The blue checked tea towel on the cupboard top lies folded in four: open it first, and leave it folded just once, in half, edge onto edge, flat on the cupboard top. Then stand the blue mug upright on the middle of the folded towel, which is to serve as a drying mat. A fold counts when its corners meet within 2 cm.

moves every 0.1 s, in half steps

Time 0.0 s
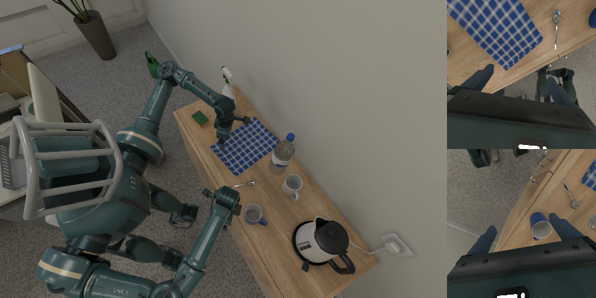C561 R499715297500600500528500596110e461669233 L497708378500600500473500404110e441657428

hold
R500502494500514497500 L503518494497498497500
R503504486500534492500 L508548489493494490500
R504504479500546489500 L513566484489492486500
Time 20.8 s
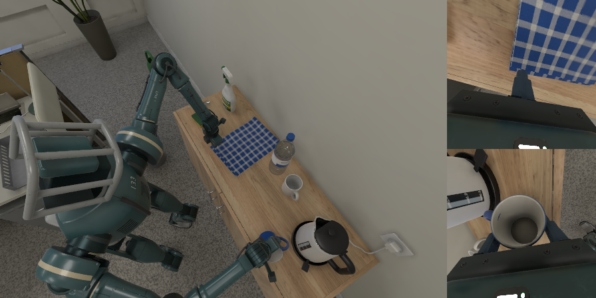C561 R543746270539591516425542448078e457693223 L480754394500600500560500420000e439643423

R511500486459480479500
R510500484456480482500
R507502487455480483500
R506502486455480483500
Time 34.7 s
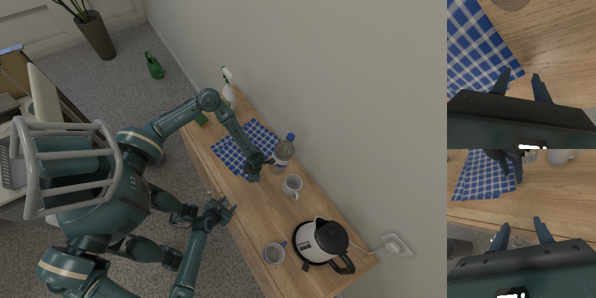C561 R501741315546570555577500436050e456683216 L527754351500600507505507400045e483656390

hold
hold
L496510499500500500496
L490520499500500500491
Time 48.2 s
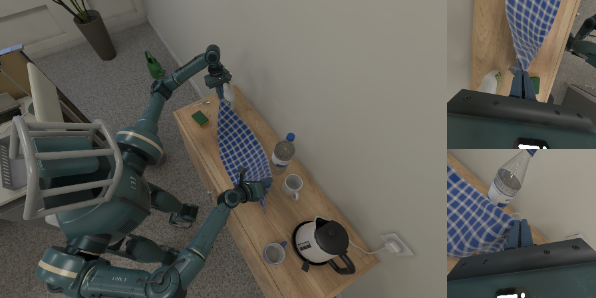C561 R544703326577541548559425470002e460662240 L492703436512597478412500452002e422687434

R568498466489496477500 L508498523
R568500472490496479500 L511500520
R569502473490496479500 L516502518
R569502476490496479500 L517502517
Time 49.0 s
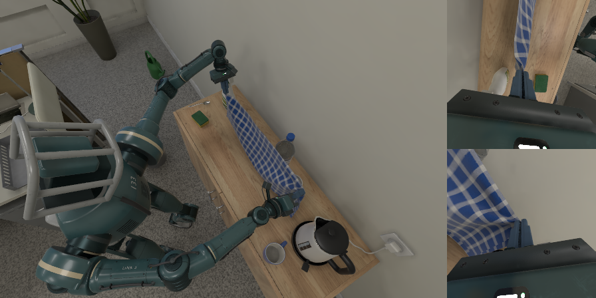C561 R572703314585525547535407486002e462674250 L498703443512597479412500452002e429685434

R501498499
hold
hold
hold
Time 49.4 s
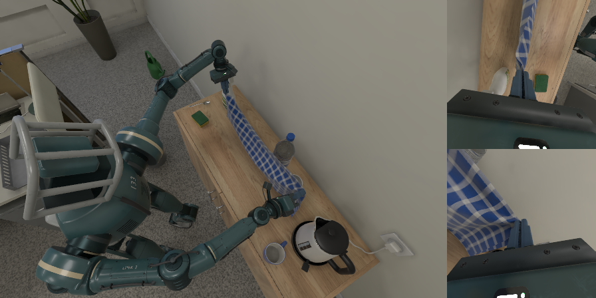C561 R572703314585525547535407486002e462675250 L498703443512597479412500452002e429685434

hold
hold
hold
hold
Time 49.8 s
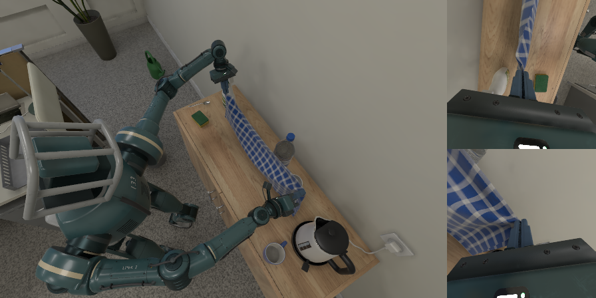C561 R572703314585525547535407486002e462675250 L498703443512597479412500452002e429685434

hold
hold
hold
hold
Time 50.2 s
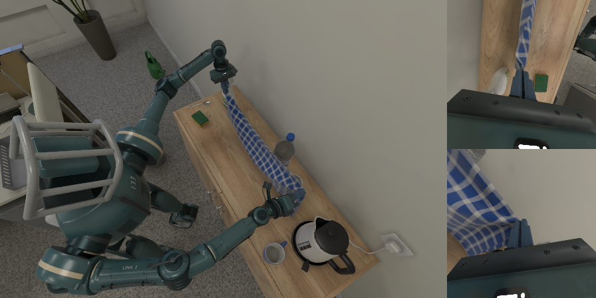C561 R572703314585525547535407486002e462675250 L498703443512597479412500452002e429685434

hold
hold
hold
hold
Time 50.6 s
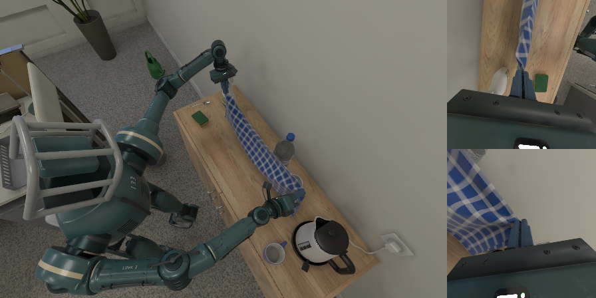C561 R572703314585525547535407486002e462675250 L498703443512597479412500452002e429685434

hold
hold
hold
hold
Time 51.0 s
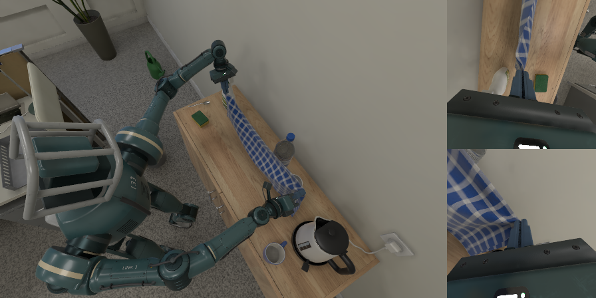C561 R572703314585525547535407486002e462675250 L498703443512597479412500452002e429685434

hold
hold
hold
hold
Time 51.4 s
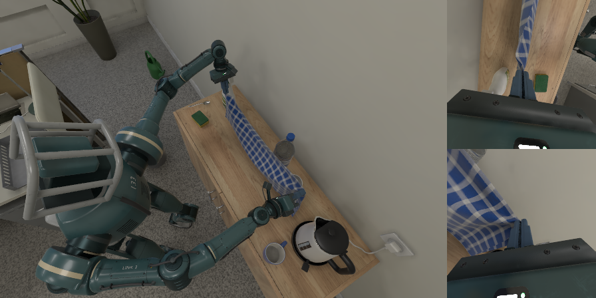C561 R572703314585525547535407486002e462675250 L498703443512597479412500452002e429685434

hold
hold
hold
hold
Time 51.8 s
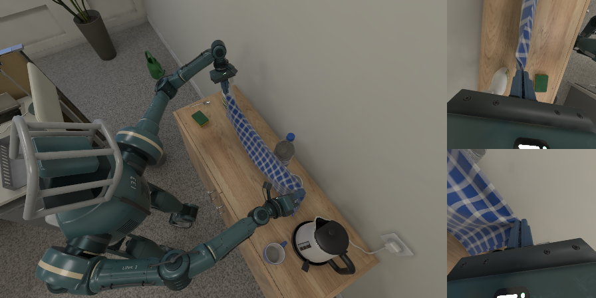C561 R572703314585525547535407486002e462675250 L498703443512597479412500452002e429685434

hold
R477514486499498501500e501524448 L484516490497500500500
R453526473497496503500 L466534480496500499500
R442534462494496503500 L453548473494502494500
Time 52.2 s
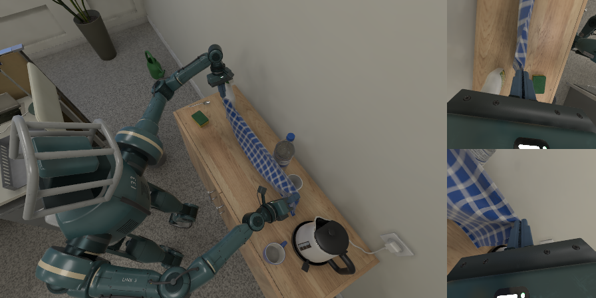C561 R565707310584527548536408488002e462679240 L493708440513597478412500452002e424688434

R436550465493492504500e484534414 L449558472493504490500
R435562463492490508500e480542421 L446564469490506487500
R435568460489490508500e476538428 L445564467489506486500
R432570460489490508500e475532435 L446564469489506486500
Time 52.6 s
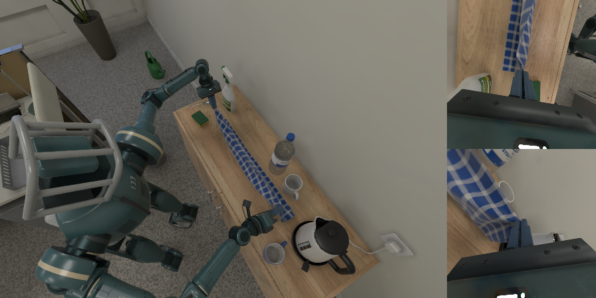C561 R551721302579535551542409497002e458687222 L481722434521593470411506455002e407702431

R432570463489488508500e472522438 L448564470489506486500
R435574463487488510500e473512445 L448566470490506484500
R436574462487488510500e475512452 L448566470492504483500
R436572465486486511500e473512456 L449566472492504483500
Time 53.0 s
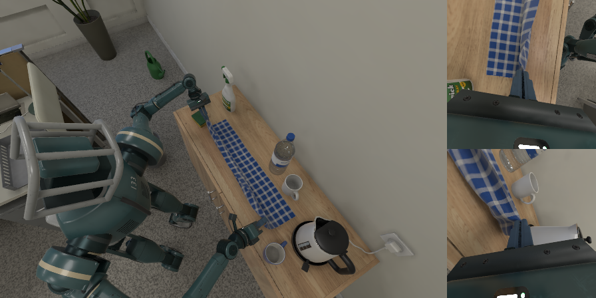C561 R536736294571545554548413510002e452691210 L469737427531587463411514458002e391715421

R441572466484486510500e477506466 L452566472490506482500
R448570470486486508500e486496477 L456564473492506480500
R452568475486486508500e493484484 L459562476494504480500
R459560476486486508500e500474492 L466558480496502479500
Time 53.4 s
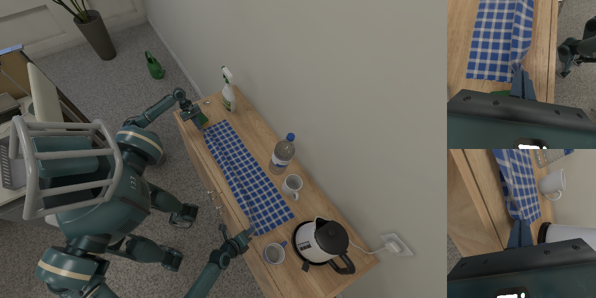C561 R524751288562555556551418525002e448691204 L460751422543579457412525460002e378725406

R467552482486486508500e507468501 L472552483496502479500
R476544487486488508500e514466514 L477544486496504479500
R483536492487488507500e517464520 L484536490497502480500
R492522494492492506500e511476514 L493520496
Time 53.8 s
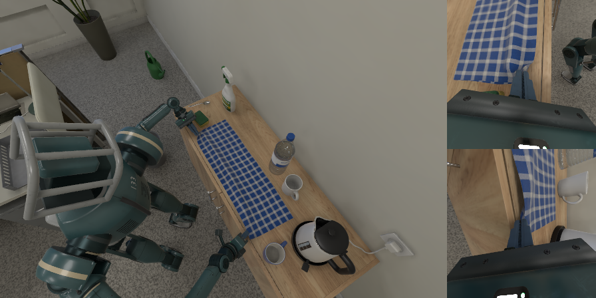C561 R519761285553564556553424537002e450685206 L456760419554571454416538460002e373732394

Re507490510 L497506500
hold
hold
hold
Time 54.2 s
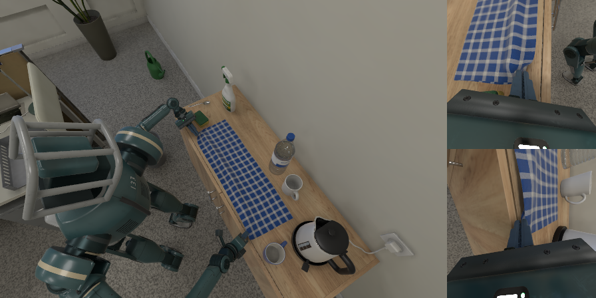C561 R519761285552565555553424538002e451683207 L455760419554571454416538460002e373732393

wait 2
L496498499
R497500500 L492492497
R496500499 L490492496
R496500496 L489494494
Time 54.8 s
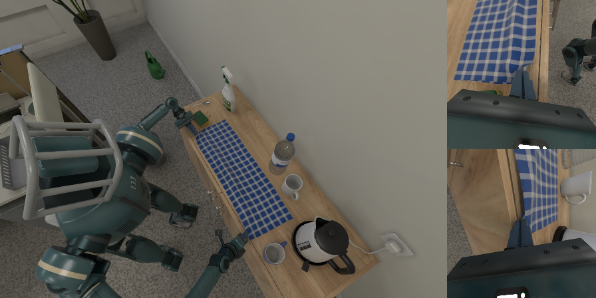C561 R519761285553565555553424538002e451684206 L454759418553571454416537460002e372731392

L487498493
R497500497 L489500494
L494500497
hold
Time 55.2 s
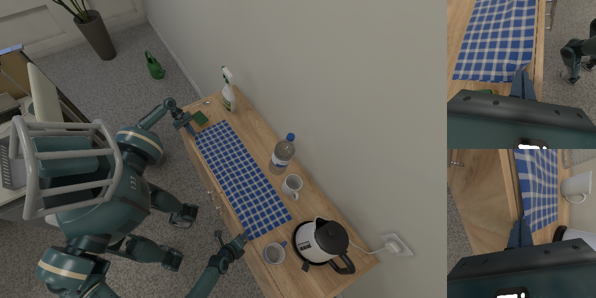C561 R518761284553565555553424538002e450684206 L452758417553571454416537460002e370731391

hold
hold
R500498500500500500507 L500498500499500499507
R500494500500500500515 L500496500499500499515
R499492499 L499496501
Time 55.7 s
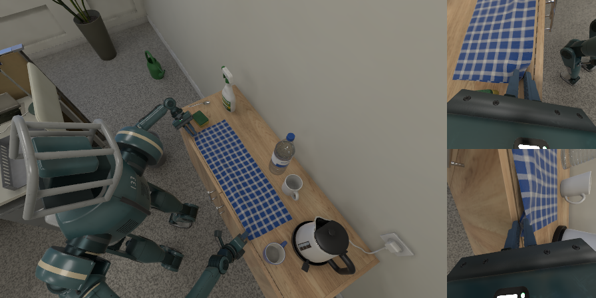C561 R518760284553564555553424538014e450683206 L452758417554570454416537460016e370731391

R496492496500500500504 L497494503
R493484493 L493486504
R490478490500502500520 L490478507
R493472499504508504500 L492468511
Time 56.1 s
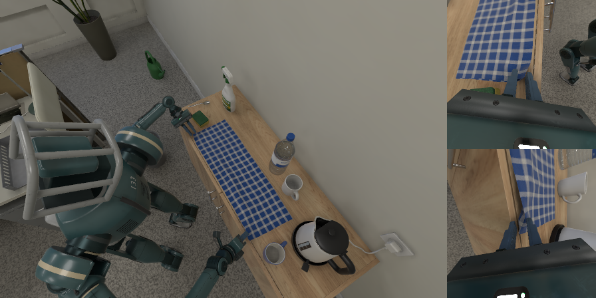C561 R517757283553565555554424537027e449681203 L450755418554571454416537460017e369730391

R500466517511518508540 L493458513
R516462547523536520540e507526513 L500448511
R530460572534554528540e520548537 L508442514501498501510
R538464583542560531536e523566551 L511454528497488511500
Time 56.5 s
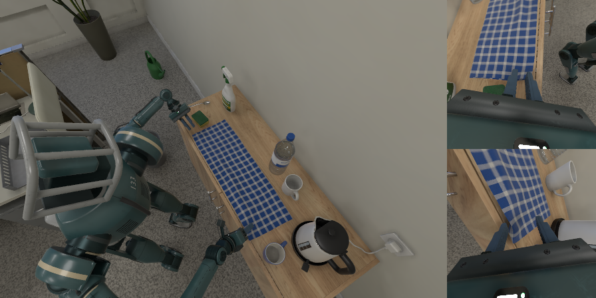C561 R520749292558563551570429509063e450686206 L450744421554571455416537460018e369726396

R541472581544562530500e521574564 L510468544494476523517
R545484574545562528500e517576574 L510484558494464531500
R550496569548562525500e511576582 L509496568493456535500
R552510564551560525500e504576589 L507502572493452535500e524476544
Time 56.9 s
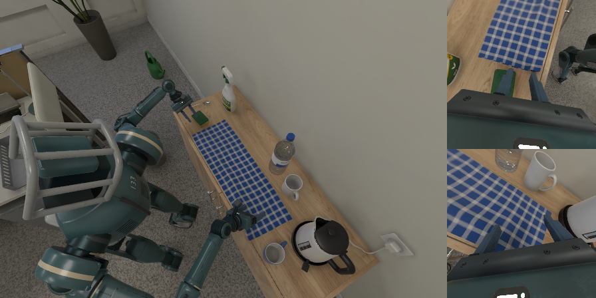C561 R530745309567561543574453452090e454702222 L453739433547580464424517438035e372718407

R554522559554558523500e497572596 L509504574497452534500e535488538
R557532554554558520500e489566602 L510508572497450531500
R554538548551554517500e484556603 L509512571499448530500
R540542534535536510500e486536582 L507518572501446527500
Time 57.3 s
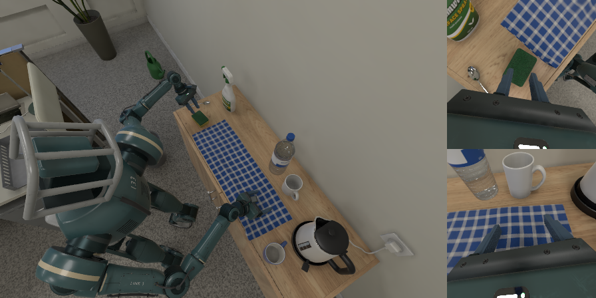C561 R542751321574556536548492413090e453716244 L455741449538590478451499413035e379714415

R527542521517518503500 L507520572503446525500e540500523
R517538511506506500500 L507524572503446523500e545508520
R511536508 L509528574504444521500
R506520503 L507530572507444518500
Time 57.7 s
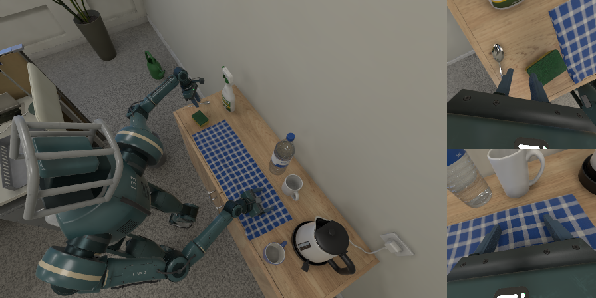C561 R547760324576555534541500409090e451718254 L456746466527596494492496400035e388713421

R501506501 L507528566507448516500
L504518541506468508500
L501506513503488503500
hold
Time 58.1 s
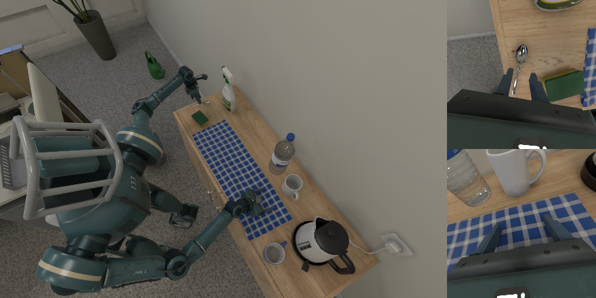C561 R547761324576555534541500409090e451718254 L457750475521598503518500402035e393712423

hold
hold
R500502500
R500504500
hold
hold
R500506500
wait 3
R503506500
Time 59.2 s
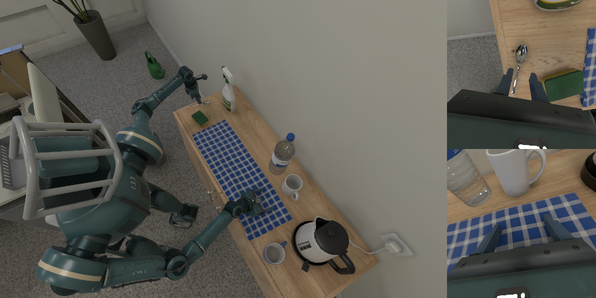C561 R547761324577554535541500409090e451718255 L457750475521598504518500402035e392712423

R504506501
R506506503
R507506501
R508504503
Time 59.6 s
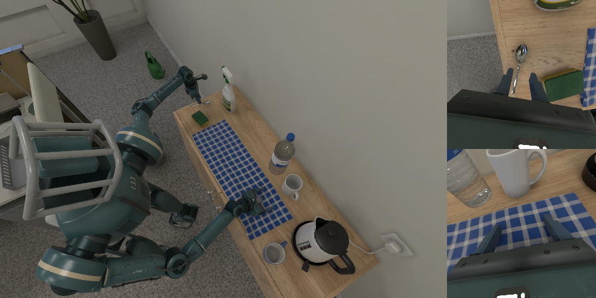C561 R548761325576554535541500409090e451718256 L457750475521598504518500402035e392712423

R508506503
R508506503
hold
R504504499
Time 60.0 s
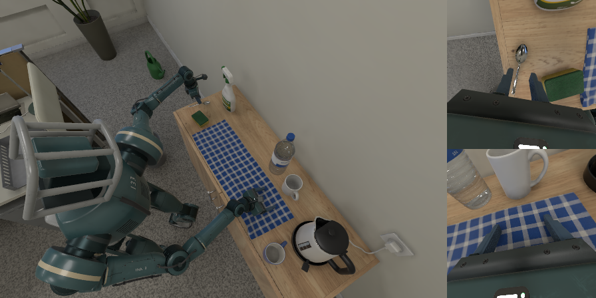C561 R549761325576554535541500409090e451717258 L457750475521598504518500402035e392712423

hold
hold
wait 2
R490476493e508492469 L499518504500500500494
R476448482499502501503e514486438 L496534507500498500488
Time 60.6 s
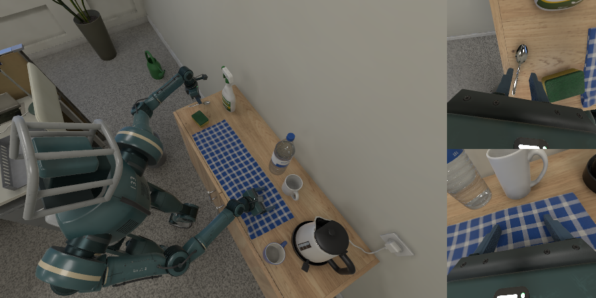C561 R548759325576555534541500409090e452716255 L457752475521598504518500402035e392713423

R469438466 L492540506
R466442452499502504503 L493536504500498500500
R465454431497504508500 L497522503
R463460412496504510505
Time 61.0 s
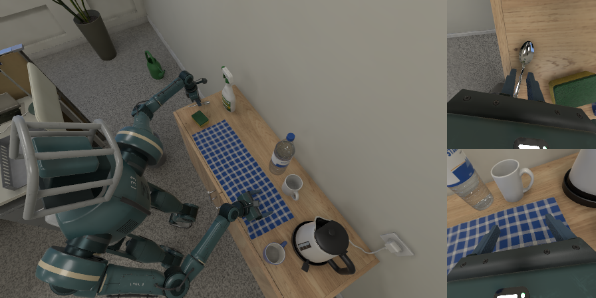C561 R541747314575558532539500408096e453714238 L456759476521598504519500402023e392715422

R460464401496506513500
R459464397494506514505e484474405
R458466398494506514500e479470408 L499500501
R459468397496506513504e473472414
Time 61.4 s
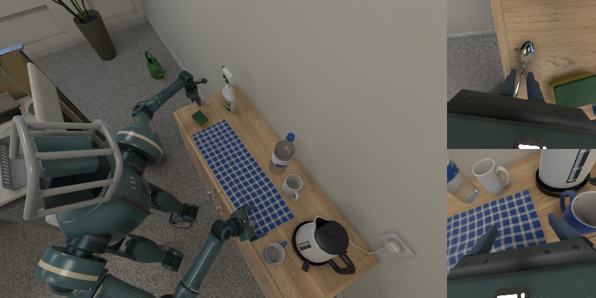C561 R531739292571566527535500406106e449710217 L456759476521598504519500402023e392715422

R465470400496506513500
R476474402494506511500
R501486414496504507500
R525500424499502504500
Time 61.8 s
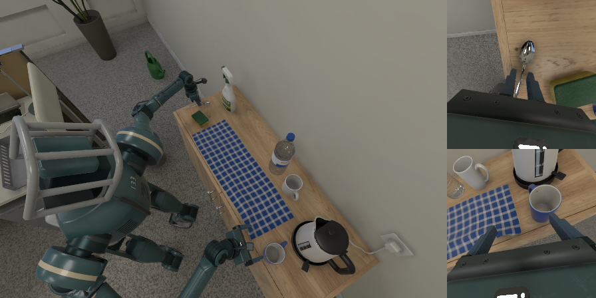C561 R526734272566571522531500405110e443705203 L456759476521598504519500402023e392715422

R542510432
R548514441
R533510465
hold
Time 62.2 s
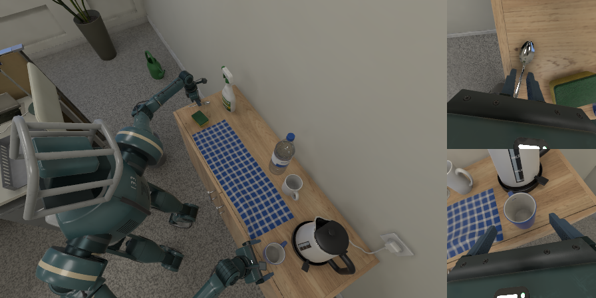C561 R534736260566572522531500405110e441704200 L456759476521598504519500402023e392715422

R500498500
hold
hold
L500506500
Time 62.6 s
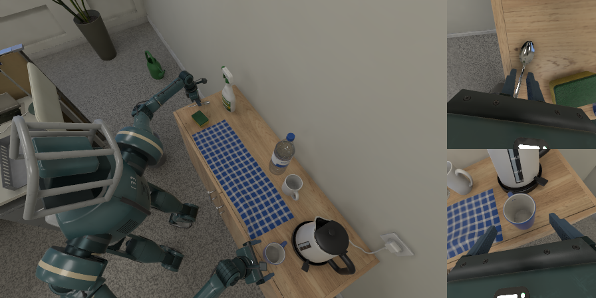C561 R535736259566572522531500405110e441703200 L456759476521598504519500402023e392715422

L500510500
L500512500
L500512500
L500512500
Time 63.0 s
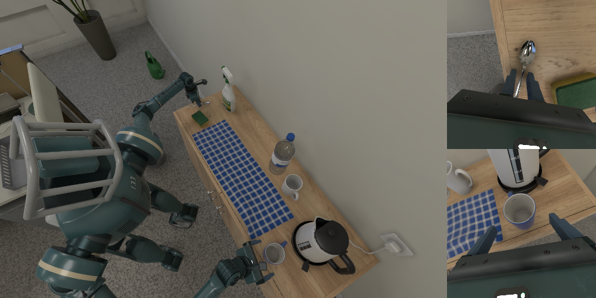C561 R535736259566572522531500405110e441703200 L456761476521598504519500402023e393716421

L500512500
L500500500
hold
hold
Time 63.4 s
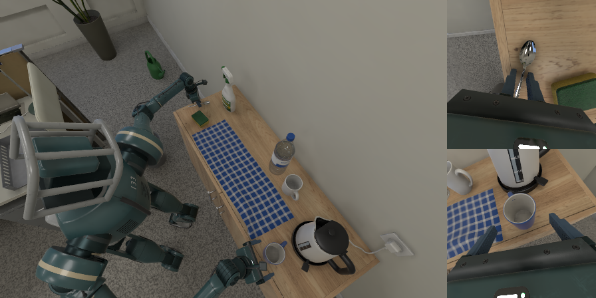C561 R535736259566572522531500405110e441703200 L456762476520598504519500402023e393716421

hold
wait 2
L500500500500500500478
hold
L500498500
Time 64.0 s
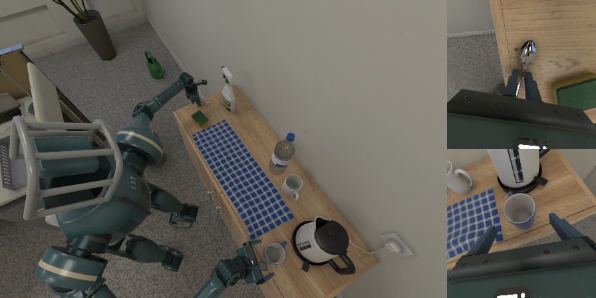C561 R535736259566572522531500405110e441703200 L456762476520598504519500402011e393716421

hold
hold
hold
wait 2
R500510500504500487500 L503472494
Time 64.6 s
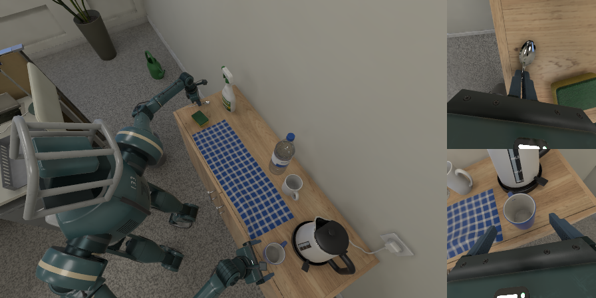C561 R535736259566572522531500405110e441703200 L456761476520598504519500402005e393716421

R500518500510500473500 L508444486
R500522500511500469500 L513436476
R506522503508500472500 L517444466
R518524510506500483500 L530464439
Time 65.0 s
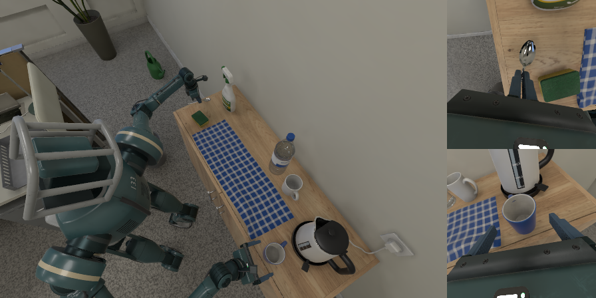C561 R535741260579555526531500405110e434713198 L459749471520598504519500402005e392713422

R533526513 L542482409
R538526513 L551496390
R535526513 L555502380
R531522511 L555502377
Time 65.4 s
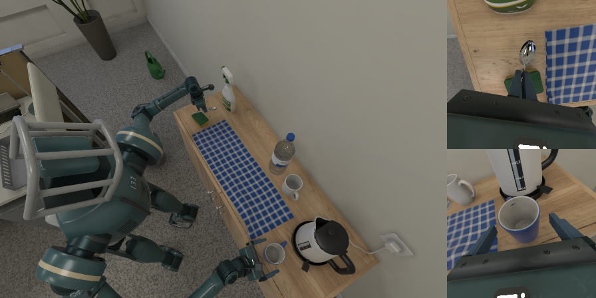C561 R543746262580553526531500405110e438715204 L469747448520598505520501402005e392717420

R527518510500500500487 L555502377e523510503
R521512507 L558504377
R516510504500500500461 L558504377
R508506503 L557502376500500500500
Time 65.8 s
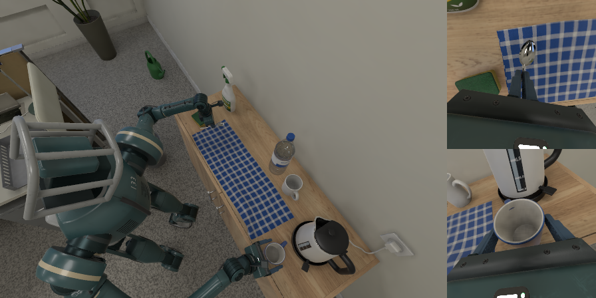C561 R548750264580553527531500405088e441716209 L481748421520598504520500402005e399719422

L557502376
L558502377
L557502381
L547500400e593460517
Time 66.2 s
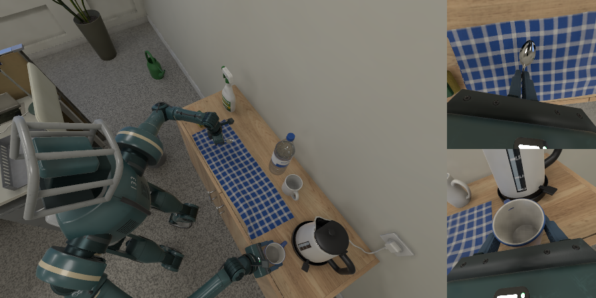C561 R548750264580553526531500405078e441716209 L493748394520598505520501402005e419715426

L538500417e583442518
L534502426e582438511
L531502435e578456499
L530500442e568484486
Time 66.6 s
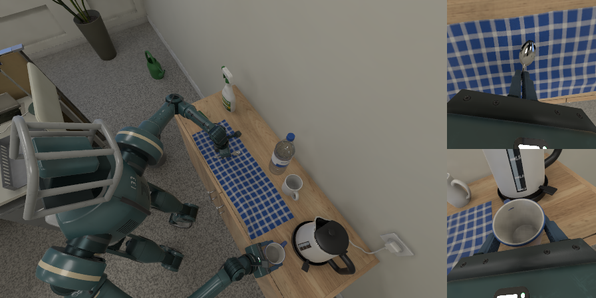C561 R548750264580553526531500405078e441716209 L500749377520598504519500402005e437703428

L530502445500500500500e559520472
L528502443
L530504434
L541506411
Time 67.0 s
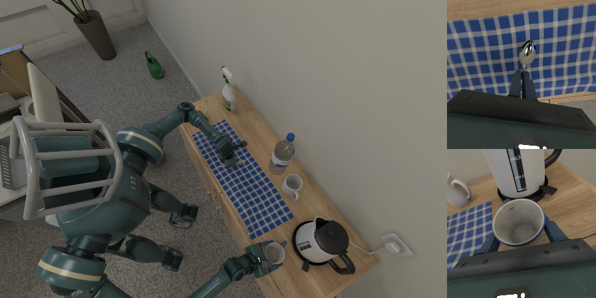C561 R548750264580553526531500405078e441716209 L506749364520598504519500402005e450713418

L548514398e579546415
L545530409500500497500e562528426
L537542432
L524544453
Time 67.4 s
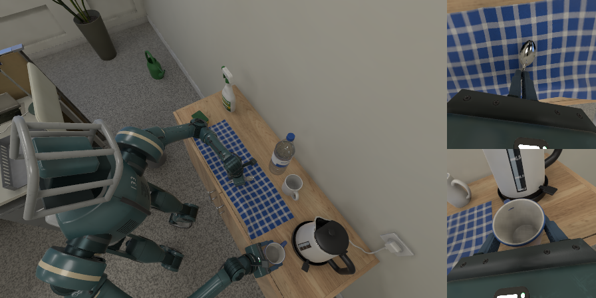C561 R548750264580553527531500405078e441716209 L516755344520598504519500402005e463722401

L514538475
L507528490
L501518499
L499508501
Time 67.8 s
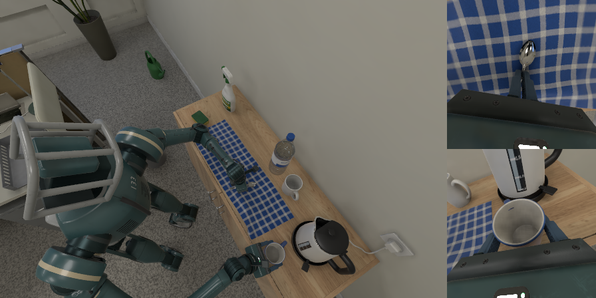C561 R548750264580553527531500405078e441716209 L518761340521598504519500402005e464724398

hold
hold
hold
hold
R500484506 L500500500501500501510
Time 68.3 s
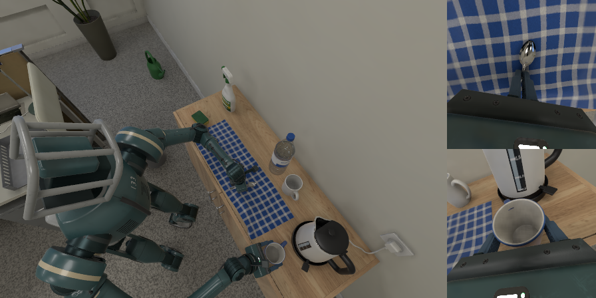C561 R548750264580553526531500405078e441716209 L518762341521598504519500402006e464724398

R497470511 L500498500501500501514
R499462516 L499494501
R497464517e510482499 L499486504
R493468533500496500500 L497470508
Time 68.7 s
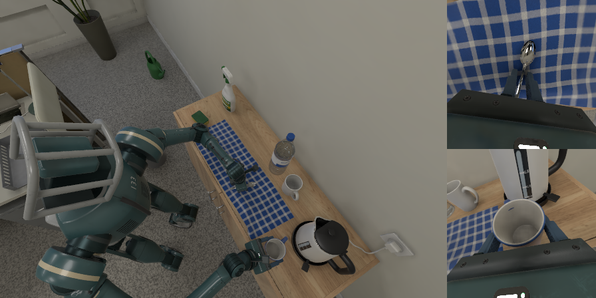C561 R548742268580553527531500405078e443713209 L517759341520598504519500402019e464724398

R487476550499490501500 L492454514
R482488575497484503500 L483446531499502501500e499468535
R477494593496480504500 L473446552499504504500e487446561
R475498602497478506500 L460454579499508507500e463434582
